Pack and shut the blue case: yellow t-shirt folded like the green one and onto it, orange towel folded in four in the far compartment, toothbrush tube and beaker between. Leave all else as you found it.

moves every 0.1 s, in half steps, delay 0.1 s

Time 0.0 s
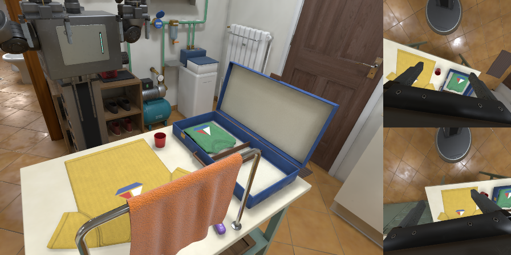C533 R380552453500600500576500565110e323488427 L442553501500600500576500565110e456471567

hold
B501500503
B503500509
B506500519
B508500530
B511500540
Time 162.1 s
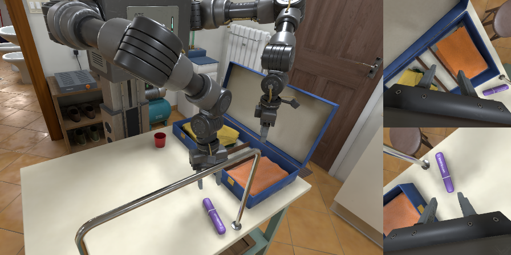C533 R522635374513598483404507472050e480527354 L574618422506600501466503406052e586512469

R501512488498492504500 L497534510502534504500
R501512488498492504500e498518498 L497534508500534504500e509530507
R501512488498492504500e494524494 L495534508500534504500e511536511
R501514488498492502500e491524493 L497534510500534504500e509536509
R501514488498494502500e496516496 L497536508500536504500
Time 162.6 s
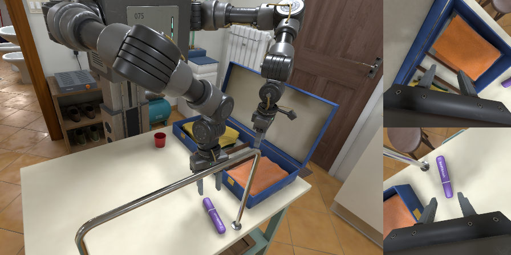C533 R523638371510598482406504465050e479531353 L574626425503600501440502420052e588520470

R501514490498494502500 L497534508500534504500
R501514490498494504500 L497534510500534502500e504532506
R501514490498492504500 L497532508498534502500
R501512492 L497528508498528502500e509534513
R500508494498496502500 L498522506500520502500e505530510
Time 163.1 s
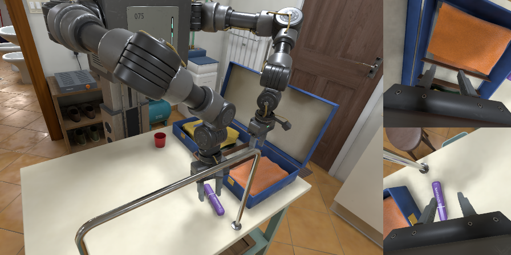C533 R523642369509598481408501460050e480534354 L573634427501600500419500441052e589527472

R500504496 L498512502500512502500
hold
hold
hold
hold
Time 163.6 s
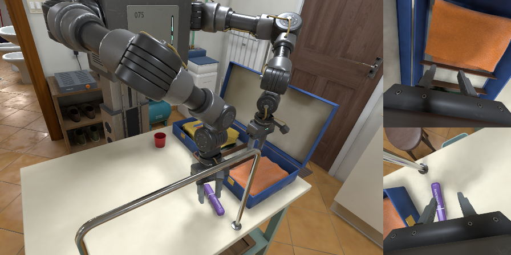C533 R523642368508598481409500460050e480534354 L573636427500600500416500445052e589529473

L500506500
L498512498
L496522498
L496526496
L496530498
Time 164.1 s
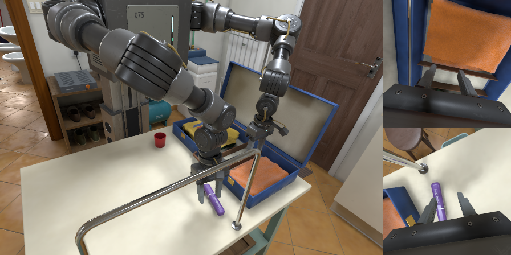C533 R523642368508598481409500460050e480534354 L572640427500600500417500445052e589532472

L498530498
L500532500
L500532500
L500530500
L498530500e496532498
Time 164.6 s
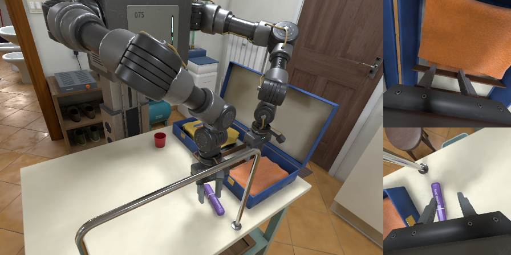C533 R523642368508598481409500460050e480534354 L572648426500600500416500445052e588538470

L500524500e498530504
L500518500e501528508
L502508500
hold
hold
